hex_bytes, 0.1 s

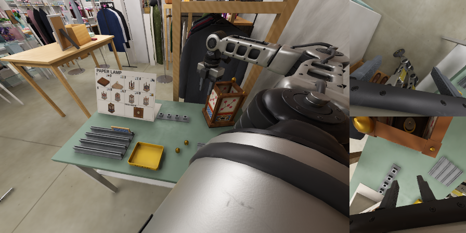R 154 317 504, 0 100 0, 61 0 -79, 41. L -410 243 -259, 0 100 0, -20 0 98, 110. Base. Head -50 45. Camera 574, 0 71 71, 100 0 0

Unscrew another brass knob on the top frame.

8A078D78B8037F6AABA0C800800800800800800000800800800800800
